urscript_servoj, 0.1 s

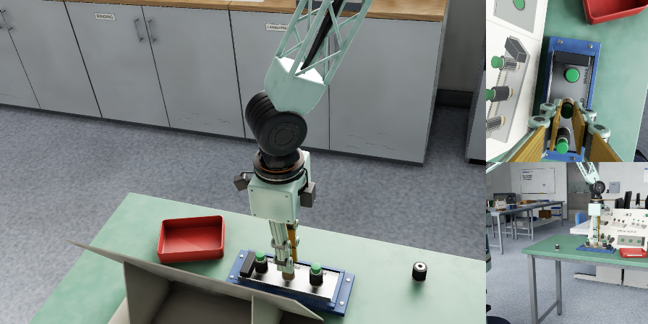R joints -37 53 97 0 30 37, 688 488 81, 0 0 -100, 0 -100 0, 19. Torso joints 224. Camera 435 1161 921, 34 -70 -63, -93 -35 -11
servoj([-0.6376, 0.9287, 1.6933, 0.0013, 0.5217, 0.6411])
rq_move(228)
set_torso([0.224])

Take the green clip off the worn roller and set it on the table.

servoj([-0.6279, 0.9394, 1.6632, 0.0376, 0.5732, 0.6006])
rq_move(255)
